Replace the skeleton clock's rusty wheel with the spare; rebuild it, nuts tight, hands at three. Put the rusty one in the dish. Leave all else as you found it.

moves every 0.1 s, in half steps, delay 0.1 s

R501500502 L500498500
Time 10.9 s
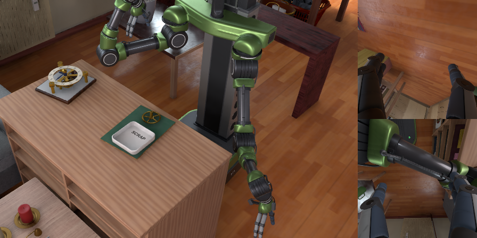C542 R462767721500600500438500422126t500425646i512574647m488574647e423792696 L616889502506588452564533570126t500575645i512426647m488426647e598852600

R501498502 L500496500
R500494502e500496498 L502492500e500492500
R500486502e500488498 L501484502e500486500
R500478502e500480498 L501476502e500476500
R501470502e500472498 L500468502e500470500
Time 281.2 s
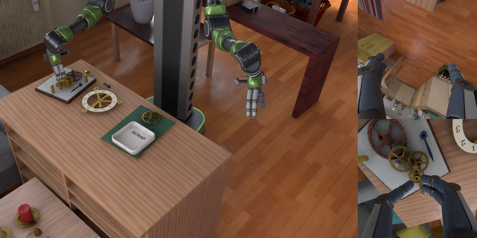C542 R369795648503600495556494417014t500484645i512515646m488515646e418727712 L591754550515588455549533581126t500575645i512426647m488426647e554718644

R499542506
R499534504
R500520502
hold
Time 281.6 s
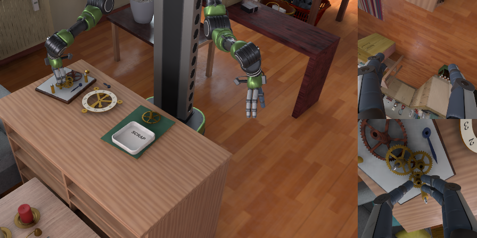C542 R369801649503600495556494417015t500483646i512515646m488515646e418727711 L591755550515588455549533581126t500575645i512426647m488426647e554718644

hold
Rt500504500i500497500m500496500
Rt500505500i500496500
Rt500505500i500496500m500495500
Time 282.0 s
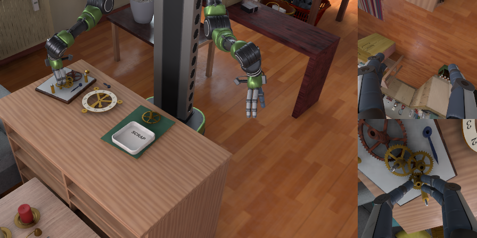C542 R369803649503600495556494417014t500483645i512515646m488515646e417727711 L591755550515588455549533581126t500575645i512426647m488426647e554718644

Rt500501500i500500501m500499500
Rt500504498i500498499m500497499
Rt500505498i500496499m500496499
hold
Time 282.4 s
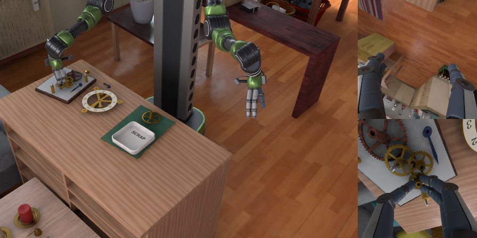C542 R369803649503600495556494417007t500488645i512512647m488511647e417727711 L591755550515588455549533581126t500575645i512426647m488426647e554718644

Rt500502500i500499500m500497499
Rt500501500m500498499
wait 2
R499492504
R499480504
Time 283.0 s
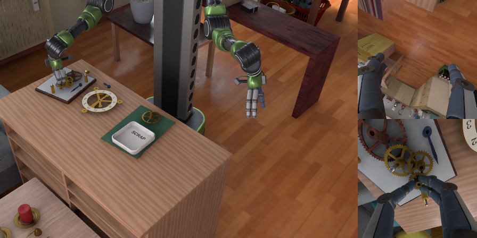C542 R369803648503600495556494417004t500489645i512510646m488511646e417727711 L591755550515588455549533581126t500575645i512426647m488426647e554718644

R500466502
R500456502
R501452502
R501450504
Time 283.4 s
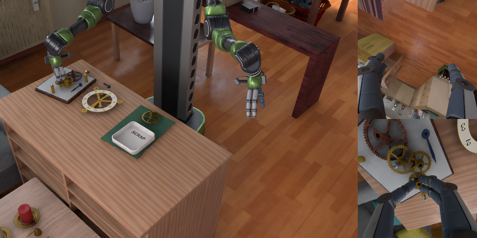C542 R369799648503600495556494417004t500489645i512510646m488511646e418728712 L591755550515588455549533581126t500575645i512426647m488426647e554718644

R503450507500498500500
R506450510500494500500
R516454518500484500500t500503499i500498499m500497499
R527458527500476500500
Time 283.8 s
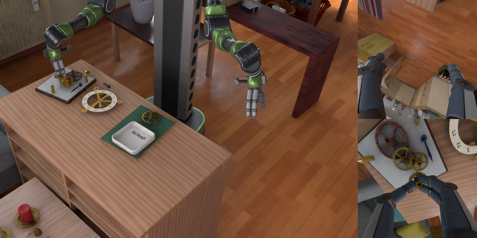C542 R370789649503600495557494418004t500489645i512510646m488511646e419729714 L591755550515588455549533581126t500575645i512426647m488426647e554718644

R537464537500466500500t500504499m500496499
R543470543500462500500i500497499
R547484546500458500500
R547494546500458500500m500495498
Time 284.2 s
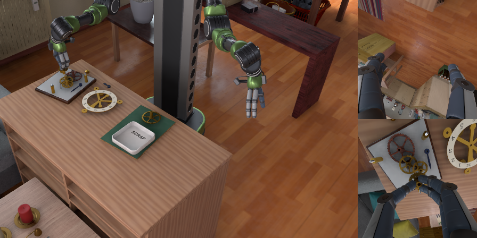C542 R376782654504600496571494430003t500490645i512510646m488510647e425734722 L591755550515588455549533581126t500575645i512426647m488426647e554718644

R547504546500458498500t500504498
R547508546500458498500
R547510546500458500500
R547512546500456500500t500503499m500496499
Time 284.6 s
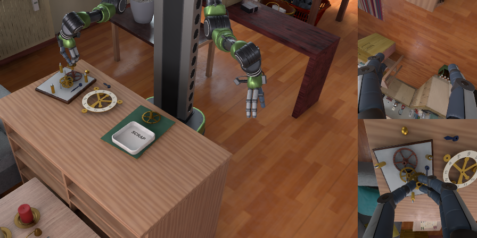C542 R384782662505600497587494451003t500490645i512510646m488510646e432738734 L591755550515588455549533581126t500575645i512426647m488426647e554718643

R549514546500456500500t500502499i500498499m500497499
R546516548500458500500
R546526548500458500500
R547538546500458498500i500499500
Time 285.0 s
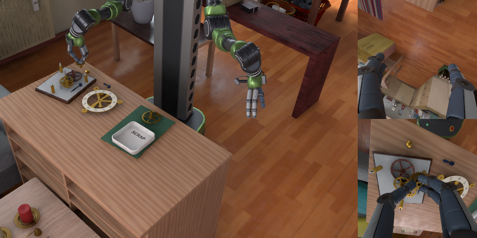C542 R392784669505600499596494473003t500489645i512510646m488510647e438741747 L591755550515588455549533581126t500575645i512426647m488426647e554718643

R547550546500458498500
R547554546498458500500
R543554543498462500500
R538552538498466500500
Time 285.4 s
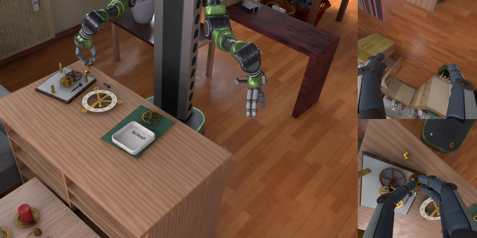C542 R401793678506600501600494502003t500489645i512510646m488510647e443741761 L591755550515588455549533581126t500575645i512426647m488426647e554718643

R527554527500476500500
R514558518500486500500
R506550508
R501536504m500498499
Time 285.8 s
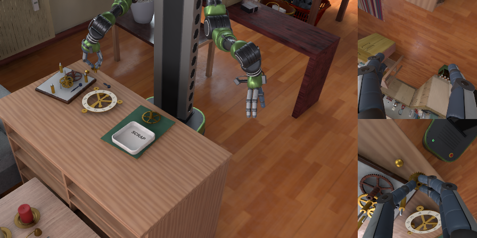C542 R407803684506600501598494519003t500489645i512510646m488510647e446740769 L591754550515588455549533581126t500575645i512426647m488426647e554718643

R500518502t500501500i500499500m500499500
Rt500499500i500501500m500501500
Rt500498500i500502500m500502500
Rt500496500i500504500m500504500
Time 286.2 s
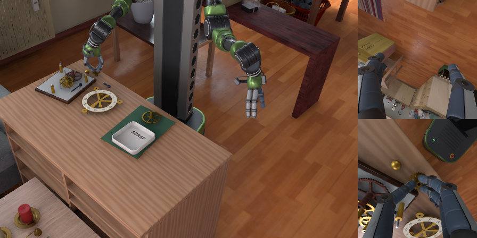C542 R407807684506600501598494519004t500489645i512510646m488511647e446740769 L591755550515588455549533581126t500575645i512426647m488426647e554718643

Rt500496500i500504500m500504500
Rm500504500
Ri500502500
hold
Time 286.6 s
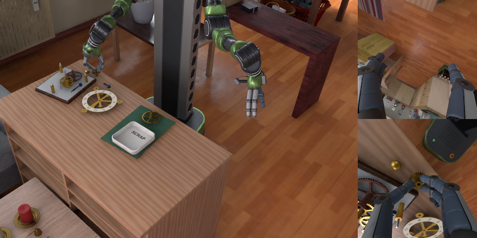C542 R407807684506600501598494519012t500485645i512514646m488515647e446740769 L591755550515588455549533581126t500575645i512426647m488426647e554718643

hold
R500480502
R496460499
R485440486m500499500
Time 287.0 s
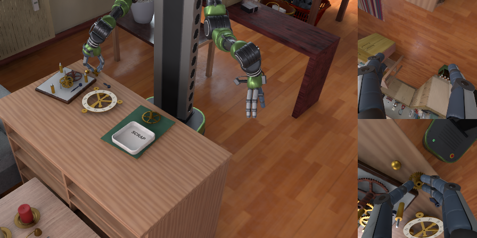C542 R407807684506600501598494519014t500484645i512515646m488516647e446740769 L591755550515588455549533581126t500575645i512426647m488426647e554718643

R468434468
R447438445t500499500
R432446429
R422460418
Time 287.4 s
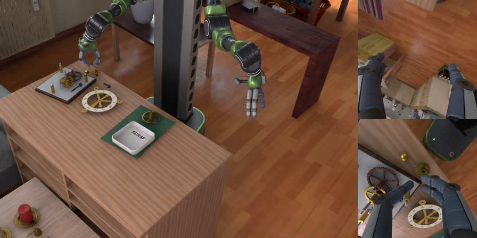C542 R404797680506600501598494519014t500484645i512515646m488515647e444740763 L591754550515588454549533581126t500575645i512426647m488426647e554718643

R418472413
R418480413
R421484418500502500500
R432496431
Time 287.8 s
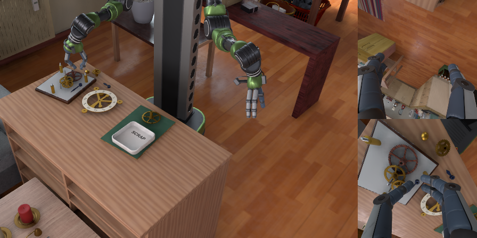C542 R390791665506600502598494519014t500483645i512515646m488515647e437740744 L591755550515588455549533581126t500575645i512426647m488426647e554718643

R449512447
R470528470
R486534489
R496528501
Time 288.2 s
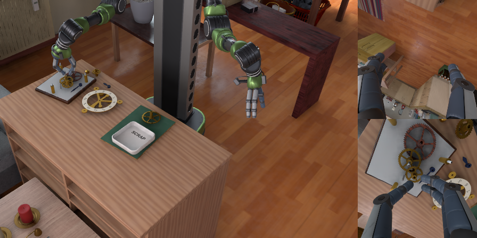C542 R378792652506600502598493518014t500483645i512515646m488515647e430737732 L591755550515588455549533581126t500575645i512426647m488426647e554718643

hold
hold
hold
R498510500
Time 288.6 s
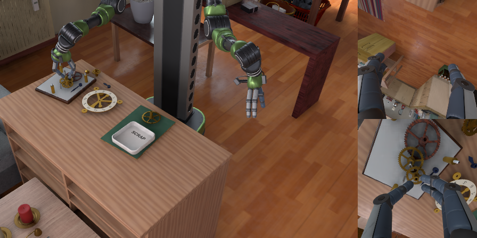C542 R378795651506600502598494518014t500483645i512515646m488515647e430737732 L591755550515588455549533581126t500575645i512426647m488426647e554718644

R494522499498500501500
R494532501
R495536503
R498532501
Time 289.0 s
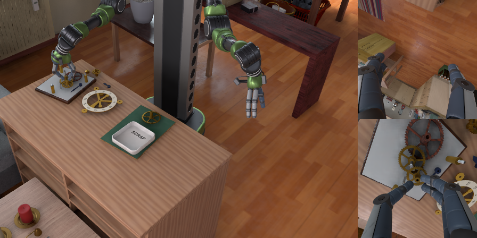C542 R377799651505600501598494518014t500483645i512515646m488515647e430737731 L591755550515588455549533581126t500575645i512426647m488426647e554718643

R500522502
R500512502
hold
hold
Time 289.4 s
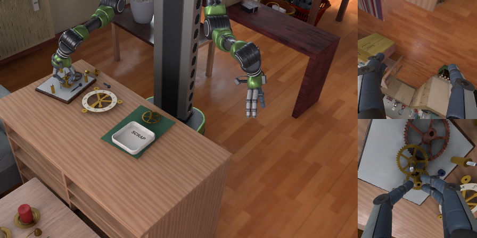C542 R377803651505600501598495518014t500483645i512515646m488515647e430737731 L591755550515588455549533581126t500575645i512426647m488426647e554718643

Rt500503500i500497500m500496500
Rt500504500i500496500m500495500
Rm500495500
Rt500504501i500496501
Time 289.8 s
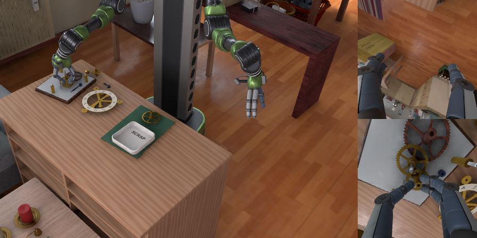C542 R377804651505600501598495518010t500486645i512513646m488513647e430737731 L591755550515588455549533581126t500575645i512426647m488426647e554718643

Rt500502499i500498499m500497499
Rt500505498i500496498m500496498
Ri500497498m500496498
Rt500505499i500496499m500495499
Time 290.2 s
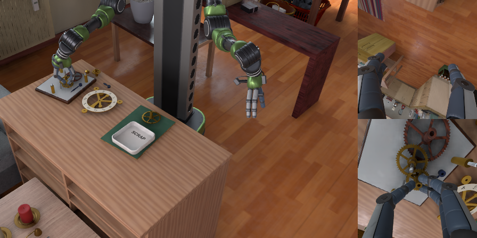C542 R377804651505600501598495518004t500488645i512510646m488510646e430737731 L591755550515588455549533581126t500575645i512426647m488426647e554718643

Rt500504499
Rm500496499
Rt500504498
Rm500496498
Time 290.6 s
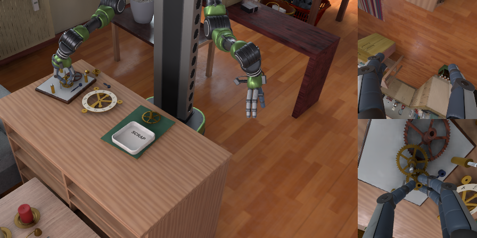C542 R377804651505600501598495518003t500489645i512509646m488509647e430737731 L591755550515588455549533581126t500575645i512426647m488426647e554718643

R500496502
R500488502
R500478502t500503499i500498499m500497499
R500466502
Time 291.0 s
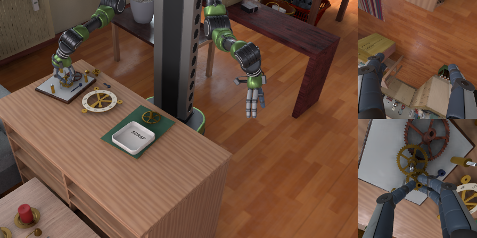C542 R377802651505600501598495518002t500489645i512509646m488508646e430737731 L591755550515588455549533581126t500575645i512426647m488426647e554718643

R500458502
R500452502
R499450504
R499448504t500504498i500497499
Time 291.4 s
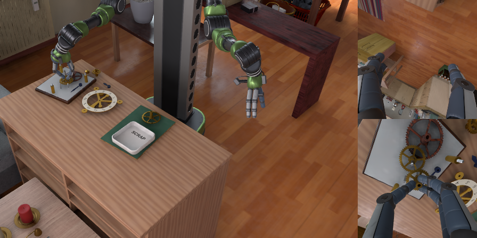C542 R377795651505600500598495518003t500489645i512509646m488509646e430737732 L591755550515588455549533581126t500575645i512426647m488426647e554718643

R499448506m500496498
R500446516
R502446535t500504499
R505460565m500496499
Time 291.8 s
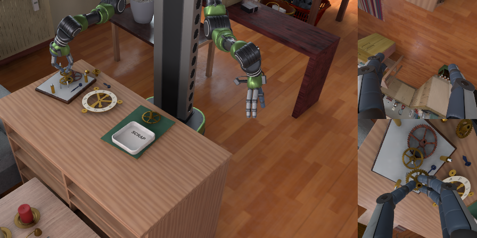C542 R377786652505600500598495518002t500489644i512509646m488508646e430737732 L591755550515588455549533581126t500575645i512426647m488426647e554718643

R509482593
R512504609500498498500
R510518615
R511530613
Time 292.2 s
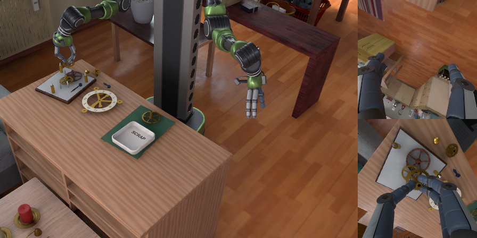C542 R379782666505600500598495519002t500489645i512509646m488509647e435740743 L591755550515588455549533581126t500575645i512426647m488426647e554718644

R511540611
R510552607
R509560601
R510568589t500503499
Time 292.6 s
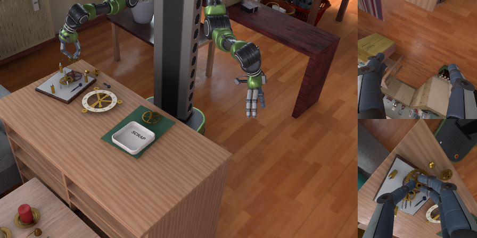C542 R380789685506600500598494519002t500489645i512509646m488509647e444741759 L591755550515588455549533581126t500575645i512426647m488426647e554718643

R508572574i500498500m500497499
R505570548
R502562525
R500546510i500498499
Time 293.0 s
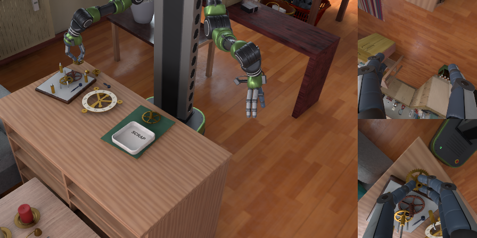C542 R382803699506600501598494519003t500489645i512509647m488509647e452739767 L591754550515588455549533581126t500575645i512426647m488426647e554718643

R499532504t500502499
R500516502500498502500t500500499i500500499m500500499
R500508502t500497500i500504500m500504500
Rt500495501i500506501m500507500
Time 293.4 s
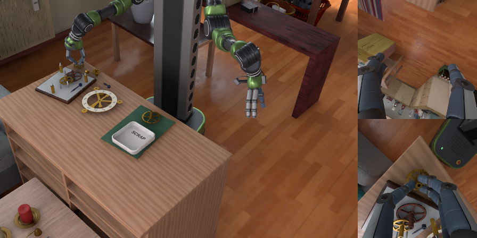C542 R382809700506600501598494520004t500488645i512510646m488509646e452739767 L591755550515588455549533581126t500575645i512426647m488426647e554718643

Rt500495501i500506501m500507500
hold
Ri500502500
hold
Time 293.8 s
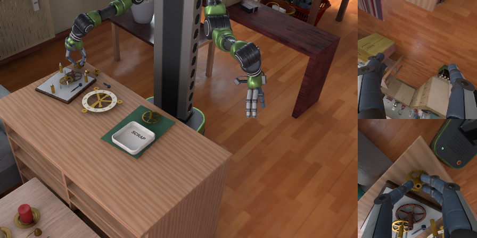C542 R382809700505600501598495520015t500483646i512516647m488516646e453739767 L591755550515588455549533581126t500575645i512426647m488426647e554718643

hold
R500478502
R499458496500498500500m500499500
R492442472500490500500
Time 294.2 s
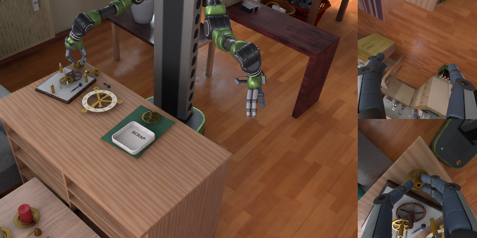C542 R382807700505600501598495520016t500483646i512516647m488516646e453739767 L591755550515588455549533581126t500575645i512426647m488426647e554718643

R486440443500482498500
R479440415500472498500
R475444396500466500500
R473448385500464500500
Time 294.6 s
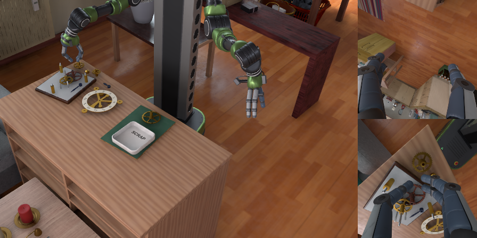C542 R380798691506600501595494529015t500483646i512516647m488515646e448740763 L591754550515588455549533581126t500575645i512426647m488426647e554718643

R474452383498462500500
R476458390498464500500
R479472405498468500500
R485494433500478500500
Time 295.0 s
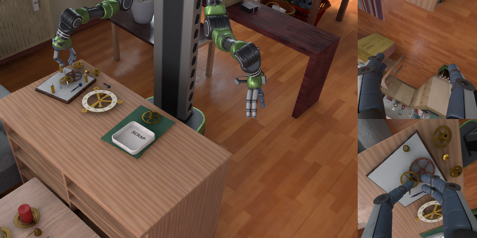C542 R375789670505600503586494550015t500483646i512516647m488515646e437741748 L590755550515588455549533581126t500575645i512426647m488426647e554718643

R490514463500488500500
R495516487
R499510498498498500500
hold
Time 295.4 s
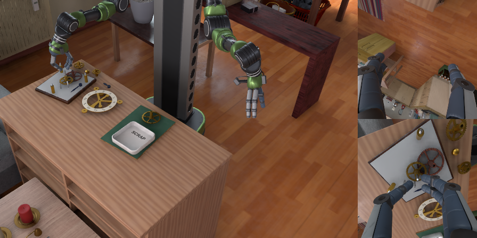C542 R373790660505600504581494559015t500483646i512516647m488515646e432740741 L591755550515588455549533581126t500575645i512426647m488426647e554718643

hold
hold
R499518504
R499538504
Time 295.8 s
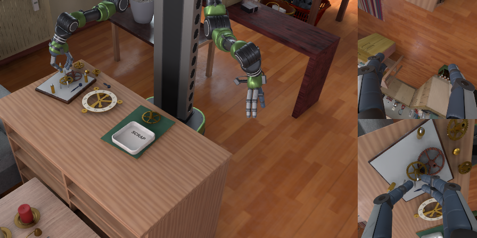C542 R373790660505600503580494559015t500483646i512516647m488515646e432740741 L591755550515588455549533581126t500575645i512426647m488426647e554718643

R499556506
R499558504
R499550504
R500538502
